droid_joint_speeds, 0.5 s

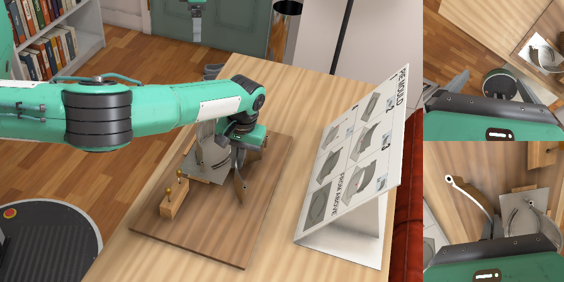R joints 100 19 -120 70 -71 68 -22, 714 -113 862, 0 0 -100, -92 40 0, 4. L joints 100 40 -87 93 97 -100 54, 621 230 1048, 0 0 -100, 0 -100 0, 110. Torso joints 584. Camera 586 -865 1637, 6 73 -68, 100 -6 3

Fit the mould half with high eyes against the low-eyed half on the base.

[0.14, 0.01, -0.01, 0.03, 0.10, 0.08, 0.72, 1.00, 0.00, 0.00, 0.00, 0.00, 0.00, 0.00, 0.00, 0.00, 0.000]
